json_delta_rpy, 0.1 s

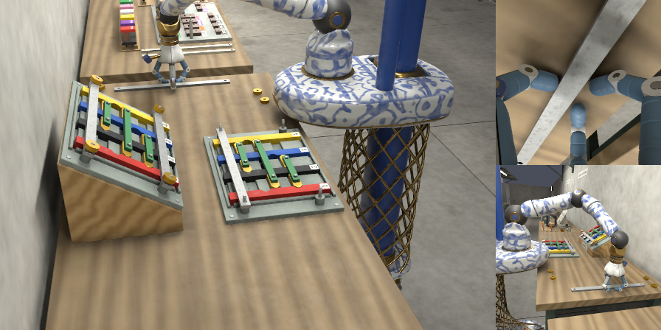R 512 -272 -1, 1 1 -100, 1 -100 -1, 34, tips 0 -32 132, 18 11 132, -19 11 132. Base. Camera 597 1616 784, -15 -85 -51, -98 18 0

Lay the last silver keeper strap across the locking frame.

{"arm": {"position": {"x": 0.3, "y": 0.0, "z": -1.2}, "grip": 0.21, "index": {"index_x": -1.3, "index_y": -0.7, "index_z": 0.0}, "middle": {"middle_x": 1.1, "middle_y": -0.5, "middle_z": 0.1}}}
